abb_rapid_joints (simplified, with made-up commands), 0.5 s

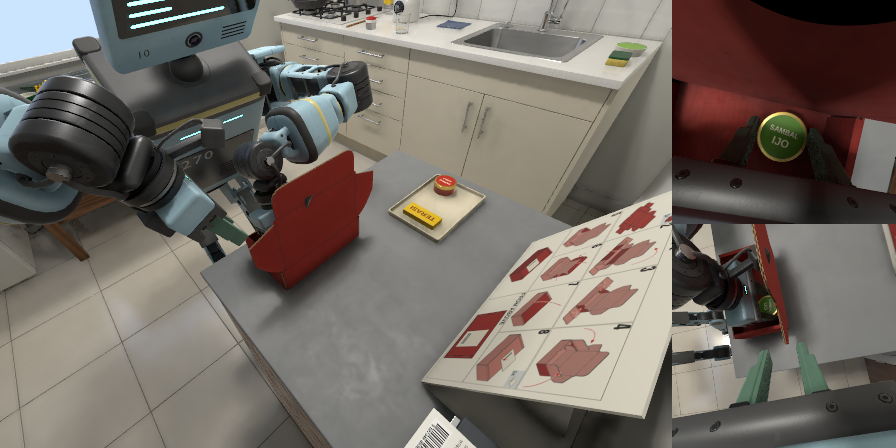R joints 146 34 -90 72 125 -92 -47, 586 -162 229, -4 43 -90, 100 1 -3, 30. L joints 134 7 -97 92 79 -83 87, 545 -37 43, 35 1 -94, 2 -100 0, 56. Torso joints 297. Base. Camera 928 -248 532, -55 46 -70, 68 73 -5
T_ROB_R: MoveAbsJ [145.9,34.4,-90.3,72.1,124.5,-91.6,-47.2], v10, fine, tool0;
T_ROB_R: g_MoveTo 30.2;
T_ROB_L: MoveAbsJ [133.9,6.7,-97.2,91.7,79.0,-82.6,87.2], v10, fine, tool0;
T_ROB_L: g_MoveTo 56.3;
Set_torso [297.5];
Set_base [0.0,0.0,0.0];

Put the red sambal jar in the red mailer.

T_ROB_R: MoveAbsJ [145.9,34.4,-90.3,72.2,124.5,-91.6,-47.2], v10, fine, tool0;
T_ROB_L: MoveAbsJ [134.7,7.4,-96.0,92.2,80.4,-83.9,86.6], v30, fine, tool0;
T_ROB_L: g_MoveTo 67.6;
Set_base [-0.1,-0.1,0.0];
